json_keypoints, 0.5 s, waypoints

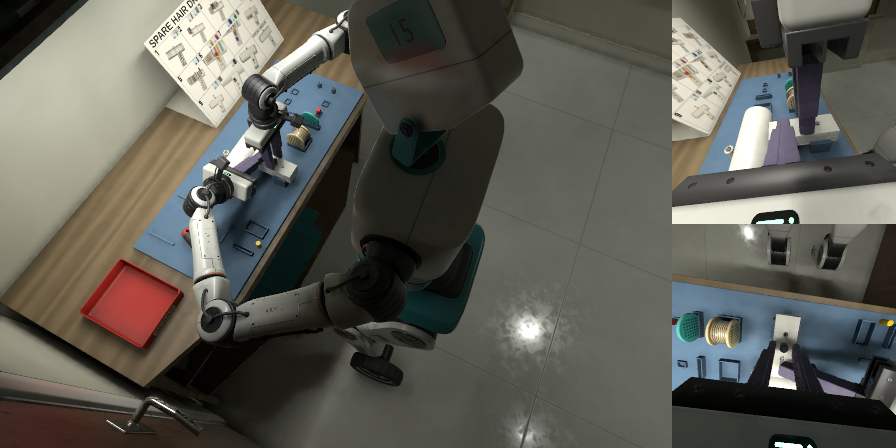R 446 -80 88, 0 0 -100, 7 100 0, 30. L 485 -71 86, -6 -89 -45, -100 7 0, 0. Base. Camera 21 482 1091, 17 -40 -90, -92 -39 0
{"right": {"points": [445.5, -80.0, 208.1, 444.4, -105.0, 88.1, 447.7, -54.8, 88.2]}, "left": {"points": [491.7, 35.5, 140.5, 474.5, -70.6, 86.3, 494.5, -71.9, 86.2]}, "base": [0.0, 0.0, 0.000]}

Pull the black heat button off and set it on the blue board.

{"right": {"points": [445.0, -79.9, 203.1, 445.0, -89.8, 83.1, 446.4, -69.6, 83.1]}, "left": {"points": [490.7, 34.4, 135.2, 473.3, -71.7, 80.8, 493.7, -73.0, 80.8]}}
